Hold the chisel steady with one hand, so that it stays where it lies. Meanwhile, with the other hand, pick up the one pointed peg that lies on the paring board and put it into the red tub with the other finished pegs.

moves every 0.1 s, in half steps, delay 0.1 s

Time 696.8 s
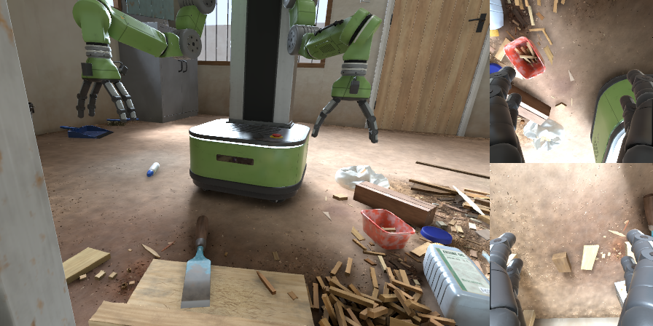C518 R404527433500600500595500469126t518426647i518574647m482574647r482426647e446472497 L568531420500600500405500531126t518574647i518426647m482426647r482574647e550465495

R500498500
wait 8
R504500501 L498498499t500499500i500501500m500501500r500499500
R521500495500496500500t500506500i500494500m500494500r500506500 L486498485500494500500t500494500i500506500m500506500r500494500
R541498488500494500500t500512500i500489500m500489500r500511500 L472498467500486500500t500488500i500512500m500512500r500488500
R565498479500490500500t500511500i500489500m500489500r500511500 L453498446500478500500t500489500i500512500m500512500r500488500
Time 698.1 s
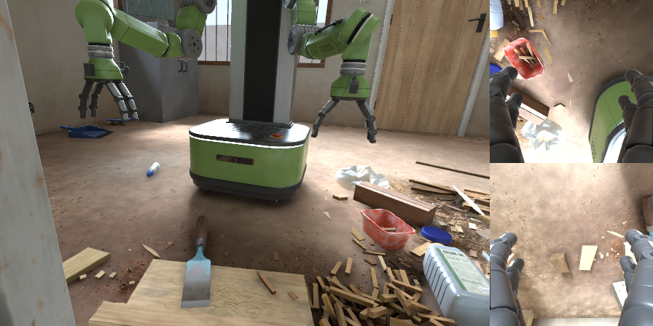C518 R407527432500600500596500471124t518430647i518570647m482570647r482430647e447472497 L566531418500600500404500528124t518570647i518430647m482430647r482570647e551465494

R586498471500486500500t500509499i500490499m500490499r500510499 L438496429499472502500t500491500i500511500m500511500r500489500
R598498468498484499500t500506500i500489500m500489500r500511500 L429494421499470502500t500494500i500511500m500511500r500489500
R601500470498482499500t500505500i500489500m500489500r500511500 L429496421499468502500t500495500i500511500m500511500r500489500
R601500470498482499500t500505500i500488500m500488500r500512500 L429496418499468502500t500495500i500511500m500511500r500489500
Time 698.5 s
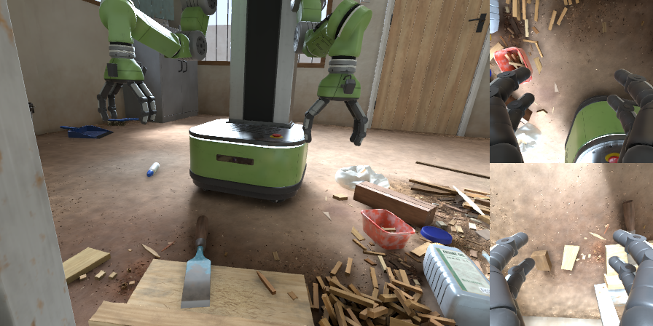C518 R427527426500600500598500482095t518443647i518554647m482554647r482446647e452473498 L552531401500600501400500505094t518557647i518447647m482447647r482553647e553464478

R601498467498484499500t500507500i500489500m500489500r500511500 L429494418499468502500t500493500i500511497m500511497r500489497
R599498466500484497500t500508500i500489500m500489500r500511500 L428494419499468502500t500492499i500511492m500511492r500489492
R598498468500484497500t500508500i500489500m500489500r500511500 L429494421497468500500t500491500i500509492m500509492r500491492
R600498469498484499500t500509500i500495500m500495500r500505500 L429496421497468500500t500491496i500505493m500505493r500495493
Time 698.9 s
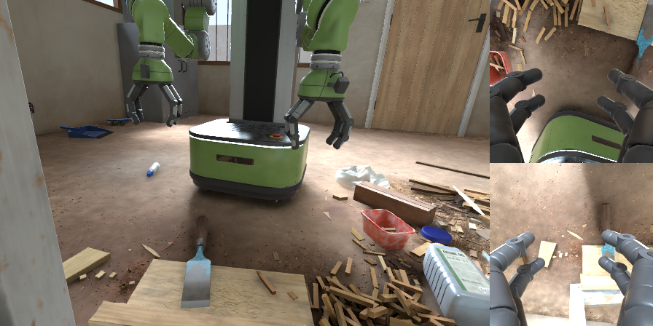C518 R448527419500600500600500494072t518452647i518540647m482540647r482460647e456472495 L537530384500600500402500482070t518548646i518462640m482462640r482538640e549461460

R600500469500484500500t500509500i500496500m500496500r500504500 L429494421499468502500t500491493i500503496m500503496r500497496
R598498468500484500500t500509500 L429494421499468502500t500492491
R594498470500484497500t500502500i500492499m500492499r500508499e514492481 L432494423497470500500t500492499i500509497m500509497r500491497e462466413
R578498475500486497500t500511498i500478495m500478495r500522495 L445494437497476500500t500501501i500500499m500500499r500500499
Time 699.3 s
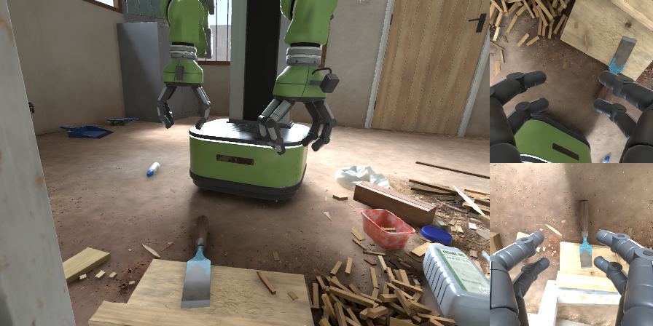C518 R468527412499600500600501505058t518462647i518536647m482536647r482464647e461471489 L522530367500600500408500460054t518536639i518466636m482466636r482534636e541453441

R556498481500490497500t500503499i500496499m500496499r500504499 L460496456499482502500t500500497i500498500m500498500r500502500
R530498490t500501500i500507501m500507501r500493501 L479496477t500495497i500505499m500505499r500495499
R511498498 Lt500499496i500498500m500498500r500502500
L500498500
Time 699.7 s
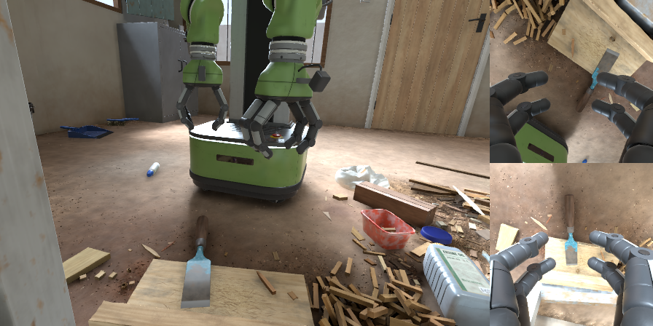C518 R476527410500600500600500510053t518465646i518533646m482533646r482467646e464469486 L517529361500600500412500453049t518533637i518469635m482469635r482531635e538449433

Li500495501m500495501r500505501
hold
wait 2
R497498500
hold
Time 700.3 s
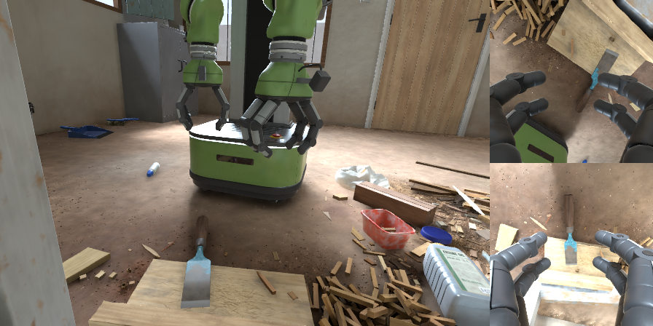C518 R476527410500600500600500510055t518464646i518536646m482536646r482464646e463469486 L517529361500600500412500453056t518536636i518464636m482464636r482536636e538449434

R499498502
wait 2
R500502500 L499500502
R500508500e501510498 L499506502e498510499
R499518502e501520498 L500516500e498520499
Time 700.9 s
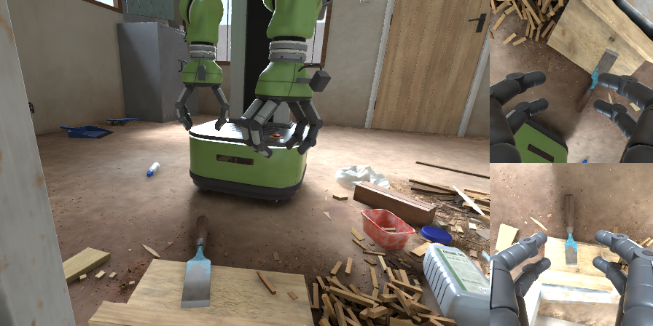C518 R476527410500600500600500510055t518464646i518536646m482536646r482464646e463469486 L517530361499600500412500453056t518536636i518464636m482464636r482536636e538449434

R499528502e500532500 L502528501e500532500
R500536500e501538498 L502536501e498538499
R502544501e501546498 L500546503e498546499
R502552501e500548500 L499552502e497548498
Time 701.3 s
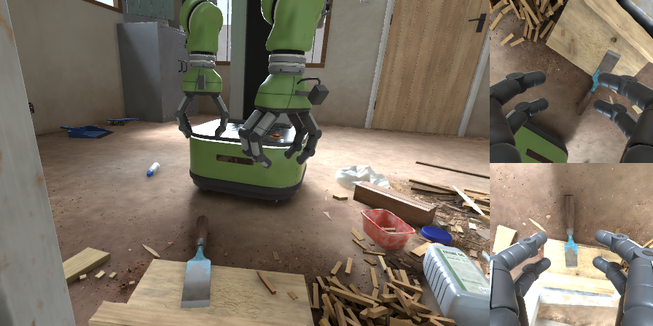C518 R476534410500600500600500510055t518464646i518536646m482536646r482464646e463478486 L517537361500600500412500453056t518536636i518464636m482464636r482536636e538458434

R499558502e500548500 L500556500e498548496
R499554502e500546500 L500554500e498546496
R500546500e500546500 L500546500e498544499
R500542500e501546498 L499542502e498546499
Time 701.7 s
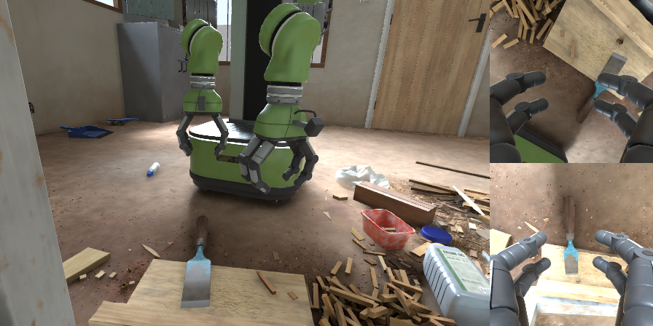C518 R476544410500600500600500510055t518464646i518536646m482536646r482464646e463485486 L517547361500600500412500453056t518536636i518464636m482464636r482536636e538465433

R500544500e501546498 L499542502e500546500
R500544500e501546498 L500544500e498546499
R500544500e501546498 L500544500e498546499
R500544500e500548500 L500544500e498546499
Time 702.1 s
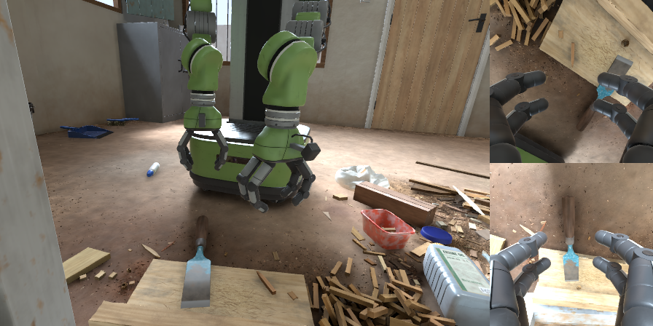C518 R476555410500600500600500510055t518464646i518536646m482536646r482464646e463497486 L517558361500600500412500453056t518536636i518464636m482464636r482536636e538477433

R499546502e500548500 L500544500e498546499
R500546500e500546500 L500544500e498546499
R500544500e501544498 L500544500e500546500
R500542500e501544498 L499542502e500544500
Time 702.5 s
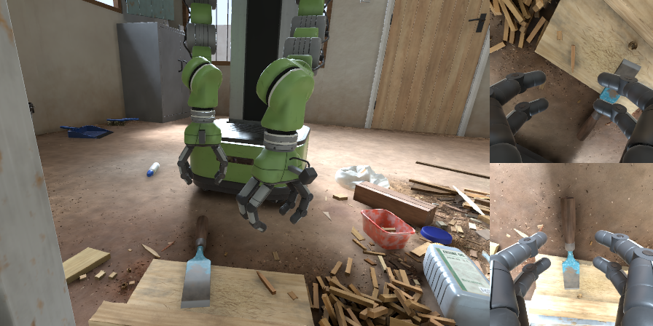C518 R476565410500600500600500510055t518464646i518536646m482536646r482464646e463507486 L517567361500600500412500453056t518536636i518464636m482464636r482536636e538487433

R500544503e500546500 L500544503e500544500
R500542500e500546500 L500542503e500546500
R500544500e501546498 L500544500e498546499
R500544500e501546498 L500544500e498546499
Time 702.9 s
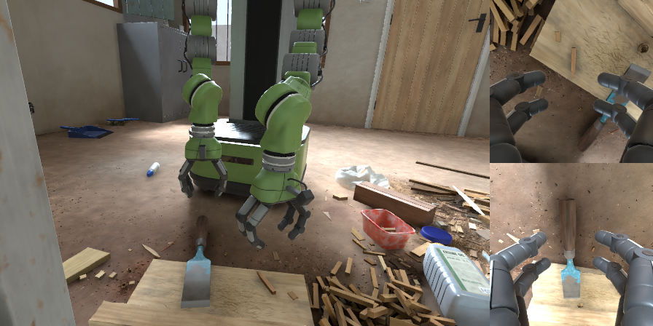C518 R476573410500600500600500510055t518464646i518536646m482536646r482464646e463514486 L517576361500600500412500453056t518536636i518464636m482464636r482536636e538494433

R500544500e500546500 L500544500e498546499
R500542500e500546500 L500540500e500546500
R500538500e501546498 L500536500e499544502
R500528500e501540498 L502528501e499540502
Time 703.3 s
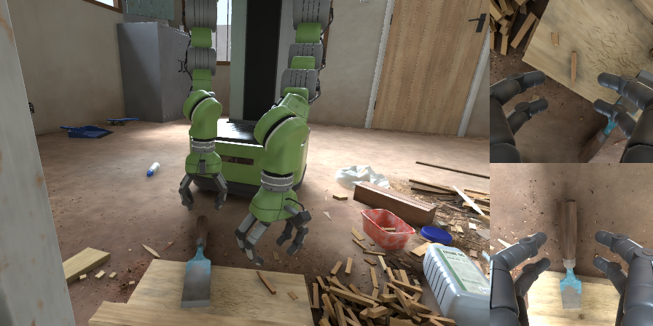C518 R476583410500600500600500510055t518464646i518536646m482536646r482464646e463526486 L517586361499600500412500453056t518536636i518464636m482464636r482536636e538506433

R500516500e501526498 L500516500e500526500
R500506500 L500506500
hold
hold
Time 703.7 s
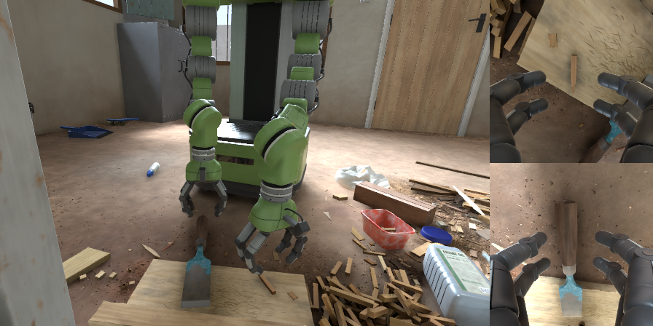C518 R476586410500600500600500510055t518464646i518536646m482536646r482464646e463530486 L517589361499600500412499453056t518536636i518464636m482464636r482536636e538510434

hold
hold
R495518494t500502500i500498500m500498500r500502500 L498504499t500498498i500502497m500502497r500498497
R492538487499498502500i500497500m500497500r500503500 L497508498498498499500t500491495i500508495m500508495r500492495
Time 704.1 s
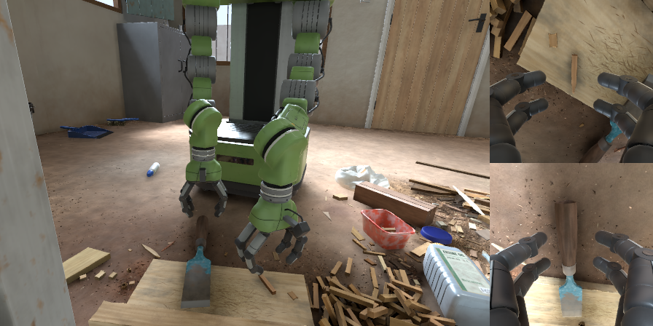C518 R475588409500600500600500510055t518465646i518536646m482536646r482464646e463529485 L517590361500600500412500453055t518535635i518465635m482465635r482535635e538509433

R492554487t500506499i500491499m500491499r500509499 L495512496t500488495i500512495m500512495r500488495
R495558494t500501500i500499500m500499500r500501500 L495514496i500511497m500511497r500489497
R497552498500500500500t500505499i500493499m500493499r500507499 L497518498500498500500i500506499m500506499r500494499
R498536499t500502501i500498501m500498501r500502501 L498522499i500505500m500505500r500495500
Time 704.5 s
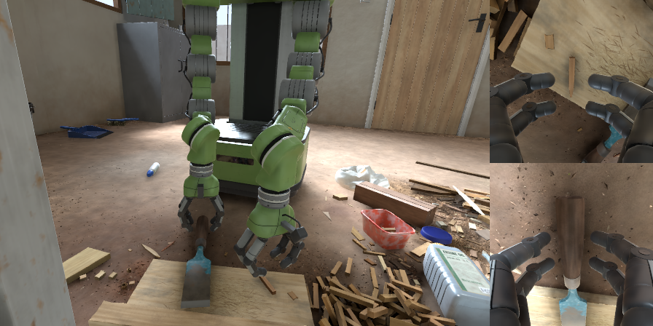C518 R474599407500600500599500511046t518469646i518530646m482530646r482470646e463529483 L516593360500600500412500452031t518524630i518477631m482477631r482523631e537509432

R500518500t500504501i500496501m500496501r500504501 L500522500t500495500i500505500m500505500r500495500
Rt500504501i500496501m500496501r500504501 L500518500t500497500i500502499m500502499r500498499
Rt500505500i500495500m500495500r500505500 L500514500t500495498i500504497m500504497r500496497
Rt500506500i500494500m500494500r500506500 L500510500t500498500i500501500m500501500r500499500
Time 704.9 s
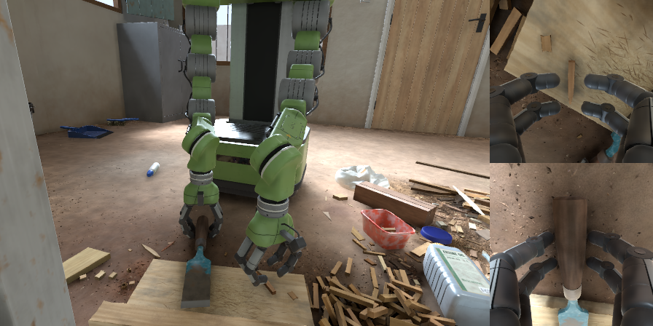C518 R474601407500600500599500511035t518474647i518525647m482525647r482475647e463529483 L516597360500600500412500452023t518520630i518481630m482481630r482519630e536509430

Rt500506500i500494500m500494500r500506500 Lt500501500i500503500m500503500r500497500
Rt500501500i500499500m500494500r500506500 Lt500499499i500506498m500506498r500494498
Rt500504499i500494498m500494498r500505498 Lt500500501i500501500m500501500r500499500
Rt500508497i500487496m500488496r500511496 Lt500499501i500498501m500498501r500502501
